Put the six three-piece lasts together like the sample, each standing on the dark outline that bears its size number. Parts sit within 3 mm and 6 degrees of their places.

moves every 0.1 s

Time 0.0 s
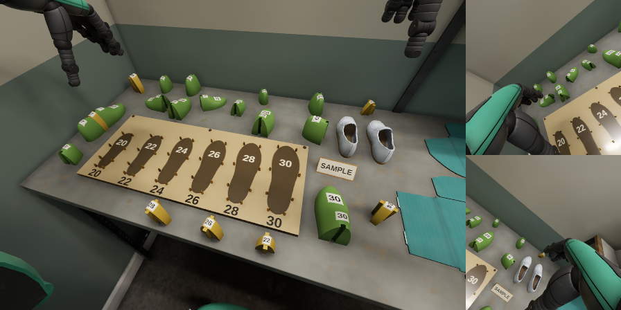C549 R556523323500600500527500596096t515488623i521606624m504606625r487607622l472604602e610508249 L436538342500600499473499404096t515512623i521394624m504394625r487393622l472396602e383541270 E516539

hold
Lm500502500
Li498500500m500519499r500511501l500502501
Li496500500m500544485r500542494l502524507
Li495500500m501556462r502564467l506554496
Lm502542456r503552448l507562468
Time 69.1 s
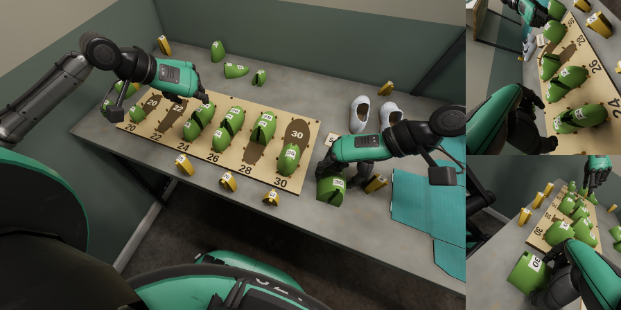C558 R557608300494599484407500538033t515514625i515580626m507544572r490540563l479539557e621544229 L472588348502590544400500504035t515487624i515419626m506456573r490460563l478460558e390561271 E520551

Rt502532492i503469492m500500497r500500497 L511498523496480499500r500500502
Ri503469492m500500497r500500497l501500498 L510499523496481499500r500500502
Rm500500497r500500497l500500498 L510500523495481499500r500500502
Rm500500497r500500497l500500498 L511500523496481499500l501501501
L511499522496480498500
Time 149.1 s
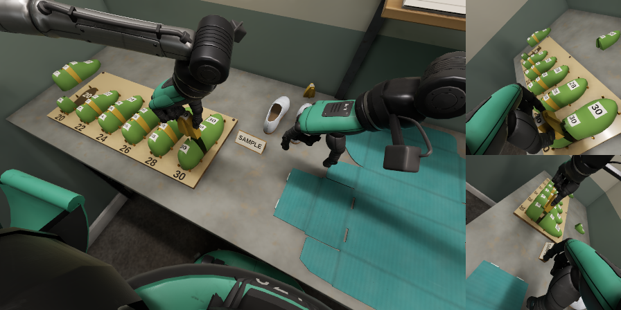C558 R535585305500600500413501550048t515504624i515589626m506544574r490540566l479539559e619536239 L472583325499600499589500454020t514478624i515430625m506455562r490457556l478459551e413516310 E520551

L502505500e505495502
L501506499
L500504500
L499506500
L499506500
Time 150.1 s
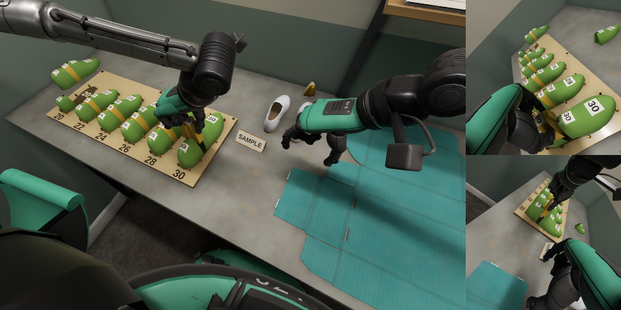C558 R535584304500600500413500550048t515504624i515589626m506544574r490540566l479539559e619536238 L472588325499600498589500454020t514478624i515430625m506455562r490457556l478459551e414516311 E520551

L500506500
L500506500
L500505500
L500506500
L500506500
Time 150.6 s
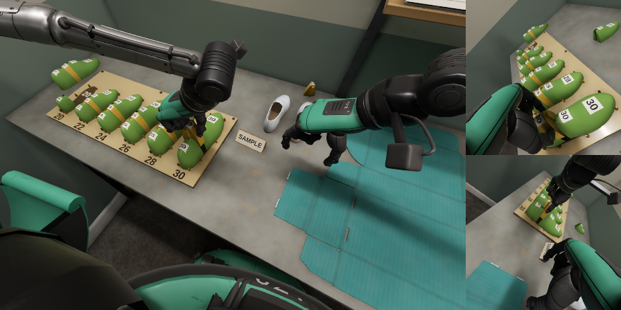C558 R535584304500600500413500550048t515504624i515589626m506544574r490540566l479539559e619536238 L472591325499600498589500454020t514478624i515430625m506455562r490457556l478459551e415517311 E520551

L500506500
L500505500
L500506500
L500506500
L500506500
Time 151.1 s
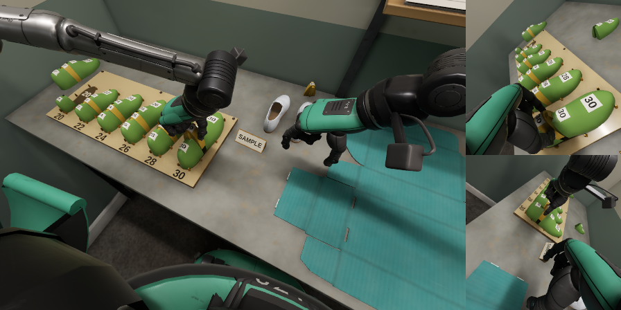C558 R535584304500600500413500550048t515504624i515589626m506544574r490540566l479539559e619536238 L472594325499600498589500454020t514478624i515430625m506455562r490457556l478459551e416518312 E520551

L500505500
L500506499
L500506499
L500506500
L500505500t503481495e503499501
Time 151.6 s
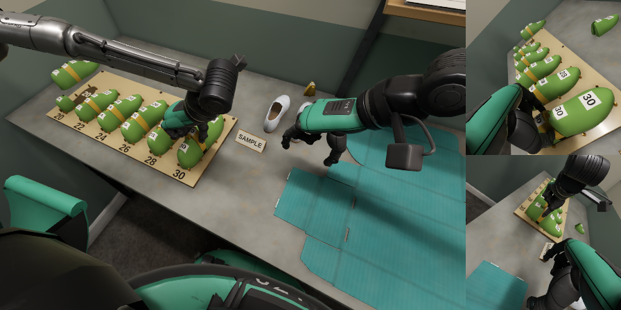C558 R535584304500600500413500550048t515504624i515589626m506544574r490540566l479539559e619536238 L472597325499600498589500454020t514478624i515430625m506455562r490457556l478459551e416520312 E520551

L500506500
L500505500
L500506500
L500506500
L500506500
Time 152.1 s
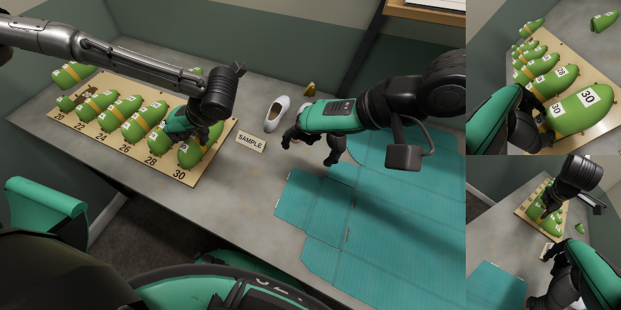C558 R535584304500600500413500550048t515504624i515589626m506544574r490540566l479539559e619536238 L472600325499600499589500454021t515478624i514430625m506455562r490457556l478459551e417521313 E520551

L500504500
L500500500
hold
hold
L500500500
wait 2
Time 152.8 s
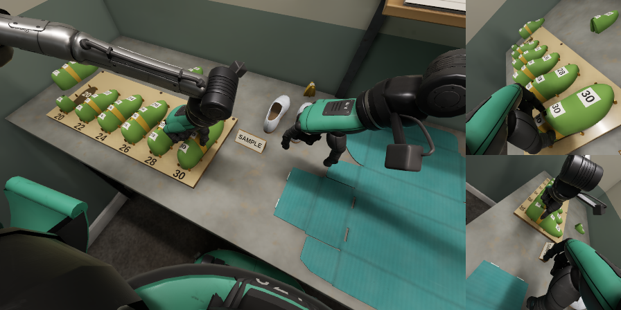C558 R535584304500600500413500550048t515504624i515589626m506544574r490540566l479539559e619536239 L472600325499600499589500454020t515478624i514430625m506455562r490457556l478459551e417521313 E520551

Lt501483496i503517496
Lt500492499i501508499
Lt500501500i499500500
Li500499500
Lt500502500i500499500
Lt500502500i500498500
Lt500504500i500496500
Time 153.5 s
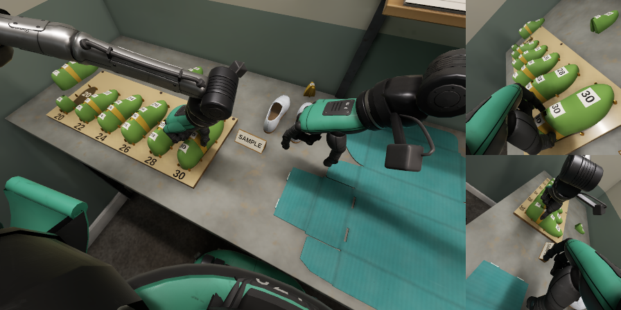C558 R535584304500600500413500550048t515504624i515589626m506544574r490540566l479539559e619536238 L472600325499600498589500454025t515481624i514427626m506455562r490457556l478459551e417521313 E520551

Lt500507500i500492499m500501505r500500503l500501501
Lt500505500m500502507r500501504l501502505
Lt500502500i501496500m500501508r500502507l500501504
Lm500500506r500501504l500501503
L500499500m500500505r500499503l500500502
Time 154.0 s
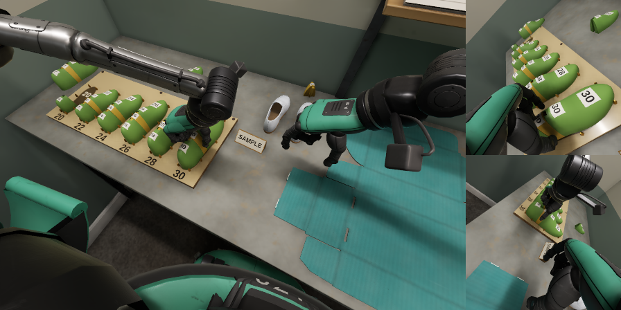C558 R535584304500600500413500550048t515504624i515589626m506544574r490540566l479539559e619536238 L472600325499600498589500454033t515486624i515420625m506456572r490459562l478460556e417521313 E520551

L500498500i500501500r500500502
L500493500l501500502
L500485499r500500502
L499477502r500500502l500500502
L498472506t500499500i500501500r500501502l500500502
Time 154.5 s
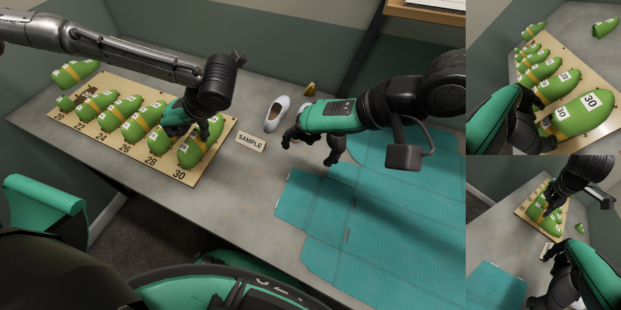C558 R535584304500600500413500550048t515504624i515589626m506544574r490540566l479539559e619536238 L472594326500600499589500454032t515486624i515421625m506457574r490459565l479461558e416519312 E520551

L496476519t500496500i500504500r500501501
L494484535t500499500i500501500
L492493548500499500500e497494498
L492497553i500499500e503495501
L492498554e504497502
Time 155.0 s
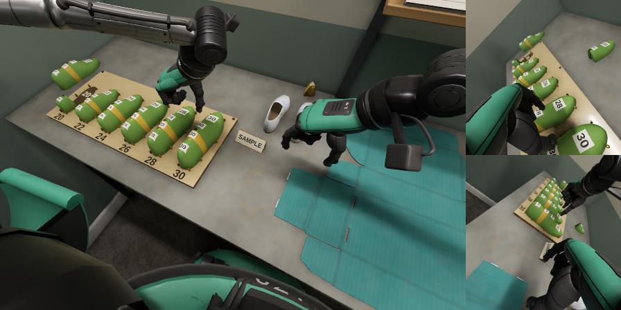C558 R535584304500600500413500550048t515504624i515589626m506544574r490540566l479539559e619536238 L469588345500600498589499455030t515484624i515422625m506457574r490460566l479461559e414515310 E520551

L492499553e508499504
L491499553501499500500
L491500553
L491499554
L492499554501500499500
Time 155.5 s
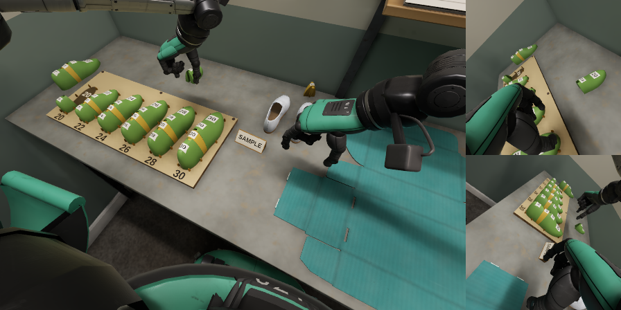C558 R535584304500600500413501550048t515504624i515589626m506544574r490540566l479539559e619536238 L464588372500600498590499456030t515484624i515422625m506457574r490460566l479461559e420516313 E520551

L492500553e522504509
L492500551501499500500e527505510
L493502547e530507510
L494505542e529509508
L495508532
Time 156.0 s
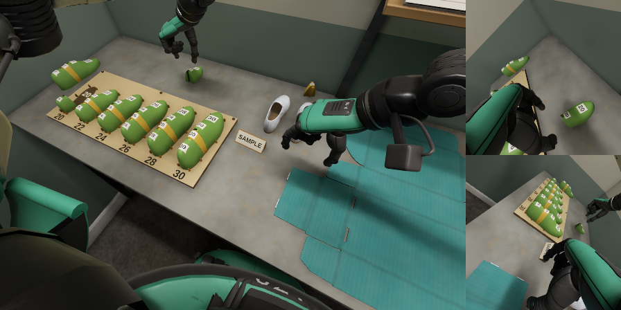C558 R535584304500600500413501550048t515504624i515589626m506544574r490540566l479539559e619536238 L461589396500600498590499457030t515484624i515422625m506457574r490460566l479461559e433519318 E520551

L496512523
L498510513
hold
L501501501
hold
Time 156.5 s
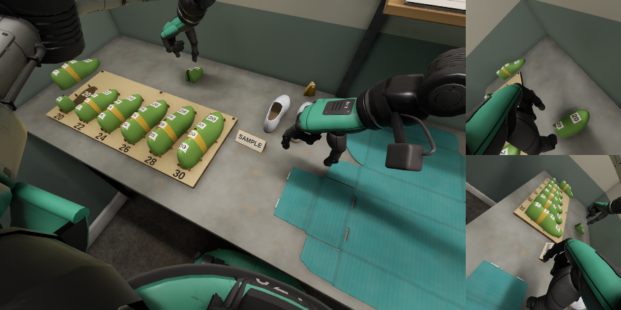C558 R535584304500600500413500550048t515504624i515589626m506544574r490540566l479539559e619536238 L460592400500600498590499457030t515484624i515422625m506457574r490460566l479461559e439523319 E520551

hold
L501511501500499500500
L502522502501499500500
L502532501
L501532501t500497500i500503500
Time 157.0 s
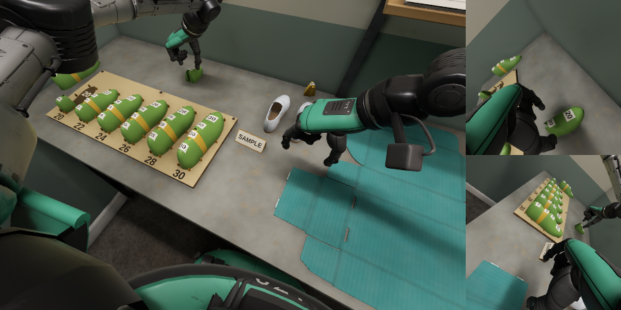C558 R535584304500600500413500550048t515504624i515589626m506544574r490540566l479539559e619536238 L461601401500600499590499457030t515484624i515422625m506457574r490460566l479461559e441527319 E520551

L500528500t500492500i500508500
L501520500t500488500i500512500
L500511500t500489500i500512500
Lt500490500
Lt501498499i501504499
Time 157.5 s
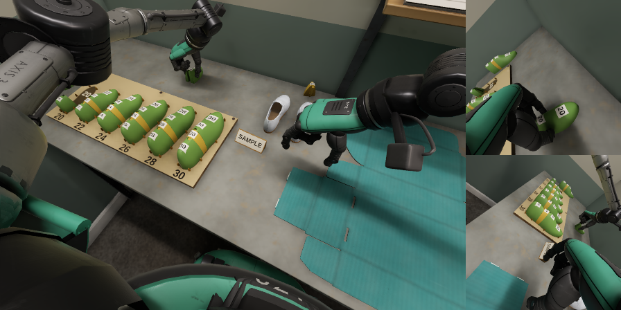C558 R535584304500600500413500550048t515504624i515589626m506544574r490540566l479539559e619536239 L461608401500600500590500457015t515475625i515432626m506457574r490460566l479461559e444532320 E520551

Lt501490497i502513496m500500498r500500498l500500498
Lt502482494i503521493m500500497r500500497
Lt502479493i503522492m500500497l501500497
Lt502477493i504523492m500500497r500500497
Lm500500497r500500497l501499498
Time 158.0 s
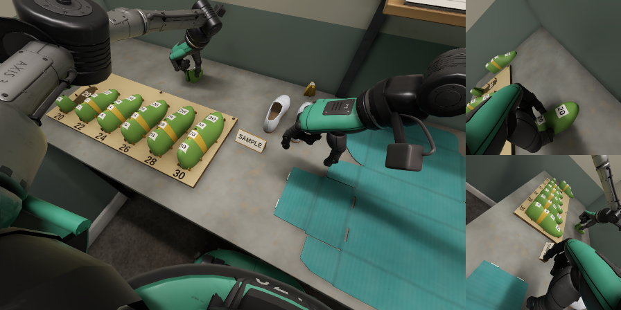C558 R535584304500600500413500550048t515504624i515589626m506544574r490540566l479539559e619536238 L461608401500600500590500457014t515474624i515434625m506457570r490460562l479461556e444532319 E520551

Lm500500497l501500498
L500497499m500500497r500500497l500500498
L500490499
L500479500m500500497r500500497l500500498e495486500
L500470500e494481500
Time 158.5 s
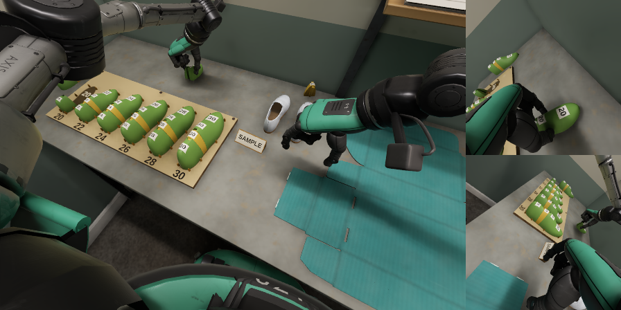C558 R535584304500600500413501550048t515504624i515589626m506544574r490540566l479539559e619536238 L461604401500600500590500457014t515474624i516434625m507457566r491460559l479460553e443530319 E520551

L495462498m500500497r499499498l500499498
L487458496
L474461494
L461471490t503478493m500499499r500499499l500499499
L450483487
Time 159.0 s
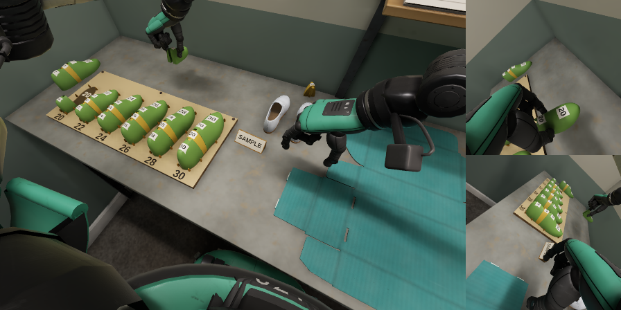C558 R535584304500600500413500550048t515504624i515589626m506544574r490540566l479539559e619536238 L449587398500600500590500457014t515474624i516434625m507456563r490459557l478459552e430520317 E520551

L446492486e454490482
L445498486499501499500m500499500r500498499
L446500485
L445500485
L445500485
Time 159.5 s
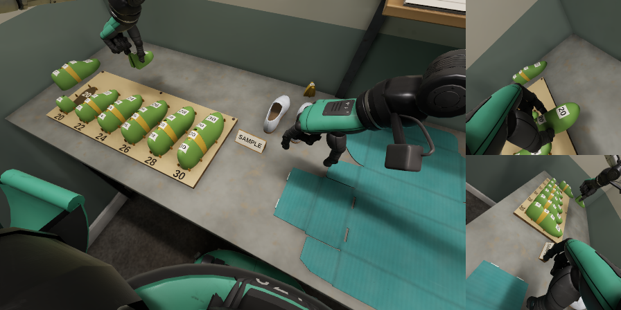C558 R535584304500600500413500550048t515504624i515589626m506544574r490540566l479539559e619536238 L422586391501600499590499456015t515474624i516434625m507455563r490457556l478458551e408518307 E520551

L445499486
L445499486500501501500
L445500486
L445500485
L445500485
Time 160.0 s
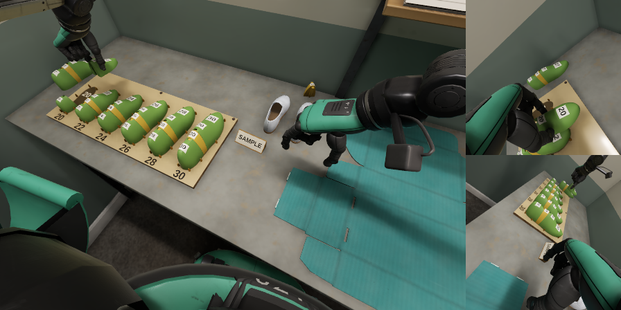C558 R535584304500600500413500550048t515504624i515589626m506544574r490540566l479539559e619536238 L395585384500600499590499455015t515474624i516434625m507455563r490457556l478458551e393521294 E520551

L445501485500500500500
L448506486
L452513487
L463521490
L477528494
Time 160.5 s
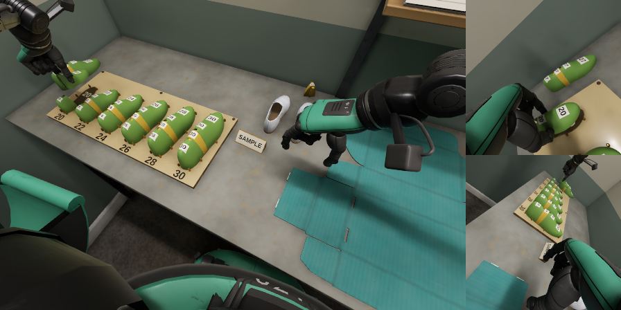C558 R535584304500600500413500550048t515504624i515589626m506544574r490540566l479539559e619536238 L372592378501600499589499455015t515474624i516434625m507455563r490457556l478458551e386525284 E520551

L491529498500501500500t504478494i502522493
L498525500
L500516500
hold
hold
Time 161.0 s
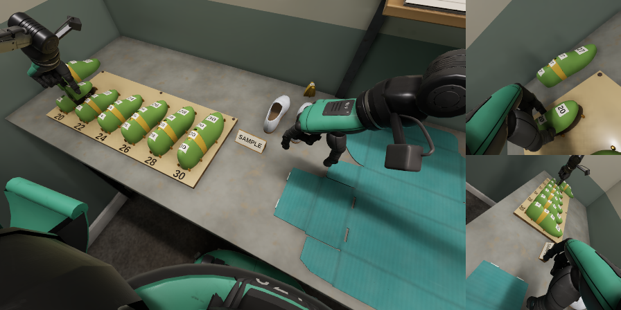C558 R535584304500600500413500550048t515504624i515589626m506544574r490540566l479539559e619536238 L370601378501600499589499455015t518474624i515434625m507455563r490457556l478458551e387526285 E520551

Lt501478493
hold
L500500500501500500500
L500500500502503500500
L500500499502505500500t500478493
L500499499502506501500
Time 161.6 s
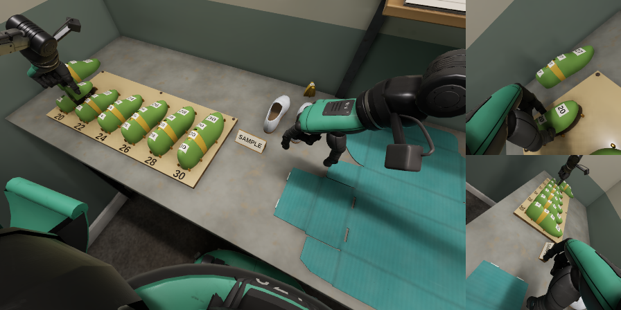C558 R535584304500600500413500550048t515504624i515589626m506544574r490540566l479539559e619536238 L370601378501600501587500451015t517474624i515434625m507455563r490457556l478458551e386526283 E520551

L500500500502505500500
L500502500
L500504500
L500505500
L500506500
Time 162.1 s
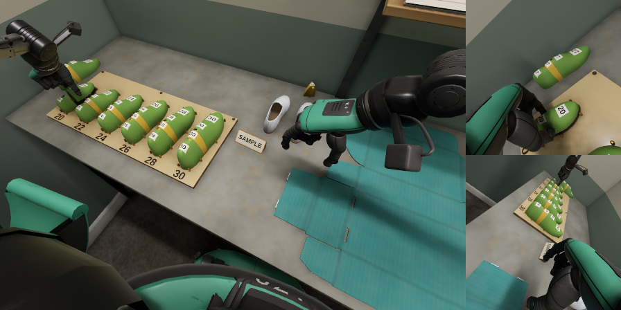C558 R535584304500600500413500550048t515504624i515589626m506544574r490540566l479539559e619536238 L370603378501600502585500448015t516474624i515434625m507455563r490457556l478458551e385527282 E520551

L500505499
L500505500t500478493i504523492
L500505500
L500505500
L500503499
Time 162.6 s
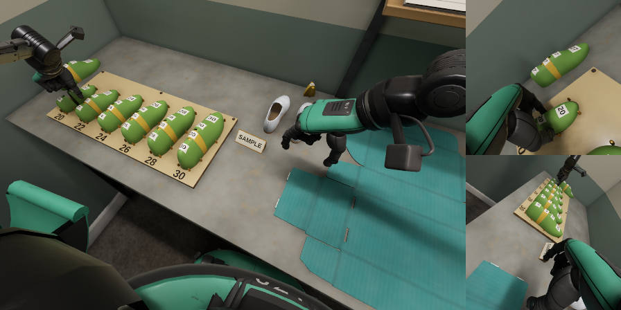C558 R535584304500600500413500550048t515504624i515589626m506544574r490540566l479539559e619536238 L370605378501600503585501448015t515474624i515434625m507455563r490457556l478458551e385527283 E520551

hold
hold
L500500500
hold
hold
hold
L500500500
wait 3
Lt500479494i504522493
Lt500490497i502511497
L500502500t500501500i499500500
Li499499500
L500502499500501500500t500501500i500499500
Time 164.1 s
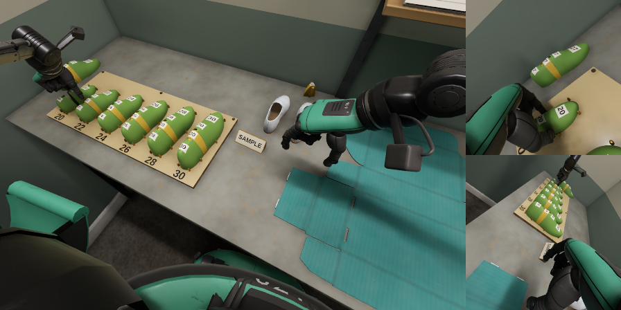C558 R535584304500600500413500550048t515504624i515589626m506544574r490540566l479539559e619536239 L370605378501600502585501448018t515476624i514431626m507455563r490457556l478458551e385527284 E520551

Lt500502500i500498500
Lt500503500i500497500
Lt500509500i500492499m500501504r500501502l500501503
Lt500507500m500502507r500502506
Lt500504500i501495500m500502508r500502504l501502506
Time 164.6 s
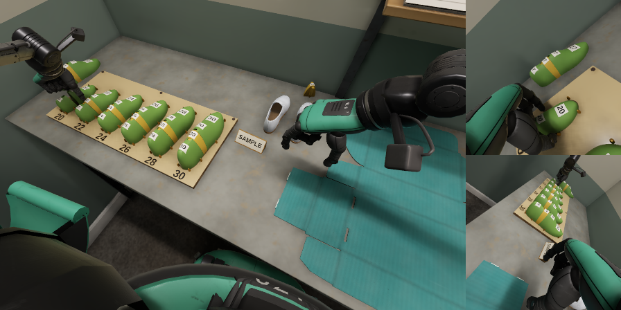C558 R535584304500600500413500550048t515504624i515589626m506544574r490540566l479539559e619536238 L370606378501600502585500447027t515483624i514424625m507456567r490458558l478459553e385527283 E520551

Li501499500m500500506r500503504
L500499500m500500504r500502504l500500503
L500498500i500501500l500500502
L500493500m500500502l500500502
L500485500r500499502
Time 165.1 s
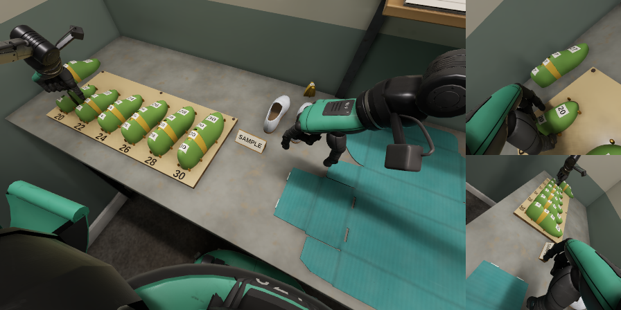C558 R535584304500600500413500550048t515504624i515589626m506544574r490540566l479539559e619536238 L370604378501600502585501447028t515483624i515423625m507457574r490461564l478461559e385527283 E520551

L502475499500502501500
L506467500499505501500
L518467500498509501500
L535473500497514501500
L549483500497518502500
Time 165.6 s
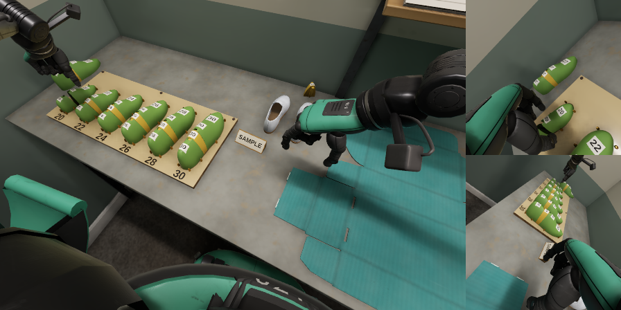C558 R535584304500600500413501550048t515504624i515589626m506544574r490540566l479539559e619536239 L377591378499600500578501438028t515483624i515424625m507457574r490460566l479461559e383526279 E520551

L554491500497519503500
L555497500497520503500
L554499501497520503500
L552500500497520503500
L551500500497520504500
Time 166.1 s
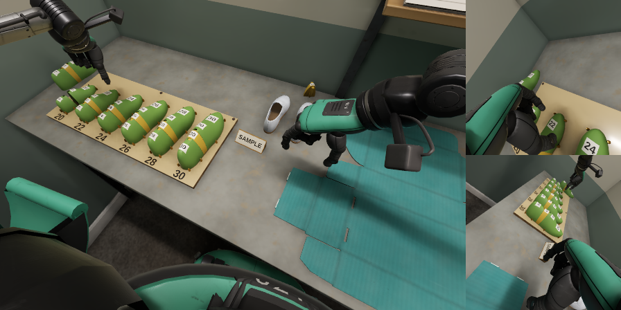C558 R535584304500600500413501550048t515504624i515589626m506544574r490540566l479539559e619536238 L406589377492600496550501413028t515483624i515424625m507457574r490460566l479461559e384526281 E520551

L550500500498520504500
L549500500498520503500
L548500499498519503500e508496514
L547500499499519504500e510493516
L547499500500520504500e511493516
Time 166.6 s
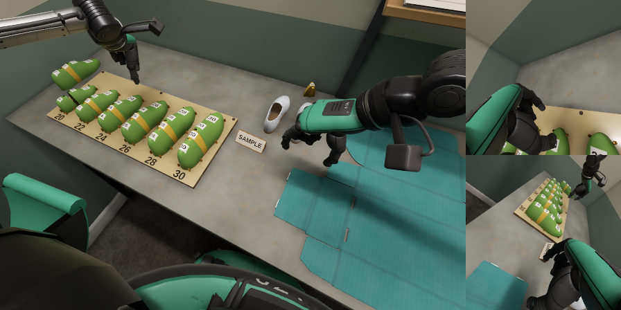C558 R535584304500600500413501550048t515504624i515589626m506544574r490540566l479539559e619536238 L430589377484599498518501402028t515483624i515424625m507457574r490460566l479461559e388524288 E520551

L546499499499520504500e511495515
L546500499499520504500e512499515
L546499499500520504500e513498516
L545500499500520504500
L544500499501519504500
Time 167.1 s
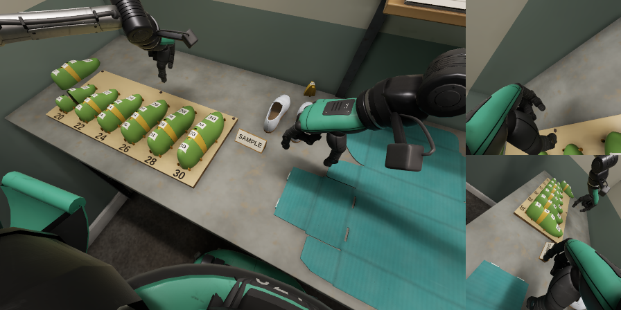C558 R535584304500600500413501550048t515504624i515589626m506544574r490540566l479539559e619536238 L453588377477597504483500401028t515483624i515424625m507457574r490460566l479461559e395522296 E520551

L545499499501519503500
L545500499501520504500
L545500499501520504500
L544500499502520504500e520495516
L544499498502519503500e519494514
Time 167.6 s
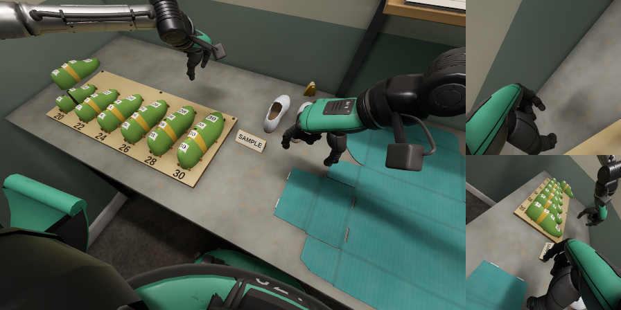C558 R535584304500600500413501550048t515504624i515589626m506544574r490540566l479539559e619536238 L475589377473595514451500413028t515483624i515424625m507457574r490460566l479461559e404521304 E520551

L544499498502520503500e522495515
L545500498502520503500
L545500499503520503500
L545499498503519503500
L545499498503519503500
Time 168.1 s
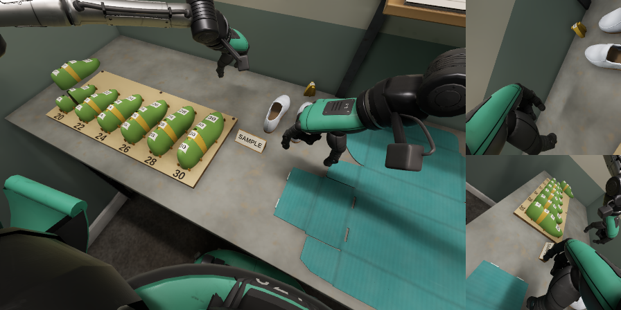C558 R535584304500600500413501550048t515504624i515589626m506544574r490540566l479539559e619536238 L497589376475593527425499434028t515483624i515424625m507457574r490460566l479461559e416519312 E520551

L546500498504520502500e528496512
L547500498504520502500e529497511
L547499499504520502500e530498510
L548500498503520502500e530501509
L549500499504520501500e532501508
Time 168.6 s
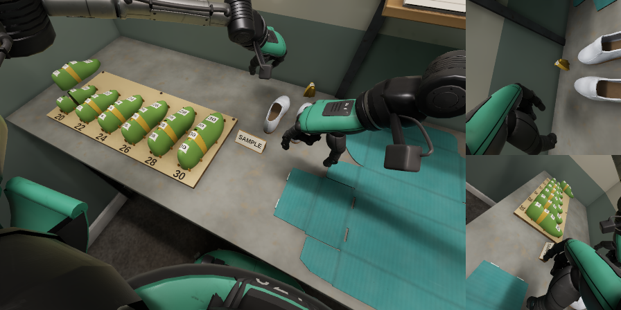C558 R535585304500600500413501550048t515504624i515589626m506544574r490540566l479539559e619536238 L521589376483590540407499463028t515483624i515424625m507457574r490460566l479461559e431519317 E520551

L550500499504520501500e535501507
L552499499504520501500
L552500498504519501500
L550501498504518500500
L546502499504516499500
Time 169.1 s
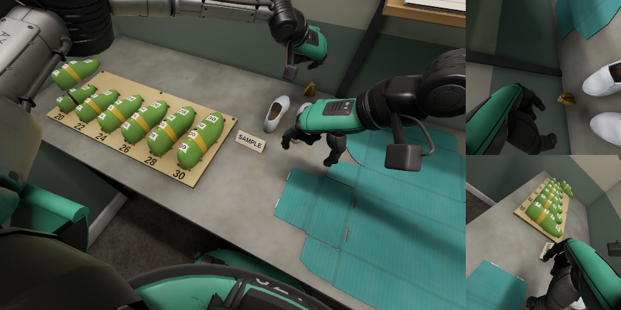C558 R535584304500600500413501550048t515504624i515589626m506544574r490540566l479539559e619536238 L547589376496587549400499495028t515483624i515424625m507457574r490460566l479461559e450521320 E520551

L538505499503513499500
L528509499503510500500
L516508500502507500500
L507504500
hold
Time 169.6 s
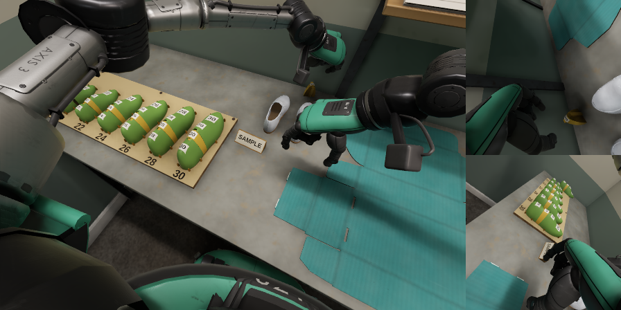C558 R535584304500600500413500550048t515504624i515589626m506544574r490540566l479539559e619536238 L558592376503586552400499508028t515483624i515424625m507457574r490460566l479461559e460527319 E520551

hold
L499502500
L499508499499501499500e500502500
L498516499499502499500
L498523499499502499500
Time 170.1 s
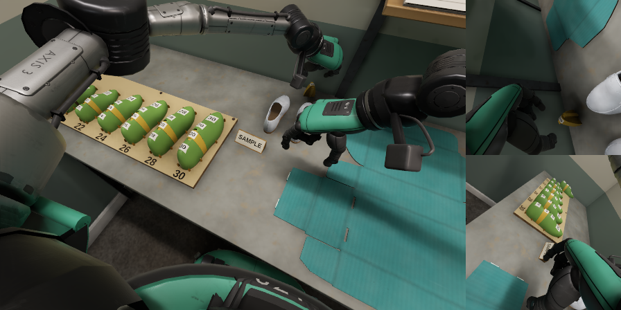C558 R535584304500600500413500550048t515504624i515589626m506544574r490540566l479539559e619536238 L557596376505586551400500510028t515483624i515424625m507457574r490460566l479461559e460528319 E520551

L499527499499501499500
L500527499
L500523499t500497500i500502500
L500518500t500492500i500508500
L499513500t500488500i500512500
